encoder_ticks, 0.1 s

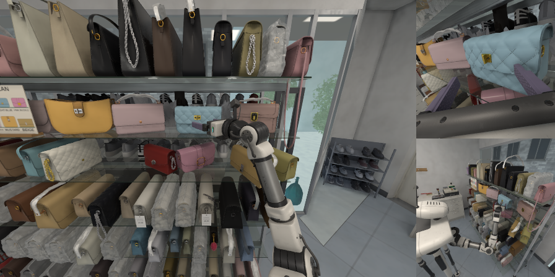R joints 42 74 -27 103 -105 64 2, 826 9 1390, 77 64 0, 64 -77 0, 100. Torso joints 659. Base. Head 0 17. Camera 263 0 1497, 96 0 -29, 0 -100 0
2526,2889,1742,3221,849,2776,2076,100,659,0,0,2048,2048,2243

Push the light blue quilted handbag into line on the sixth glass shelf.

2513,2897,1737,3172,855,2760,2040,100,659,0,0,2048,2048,2243
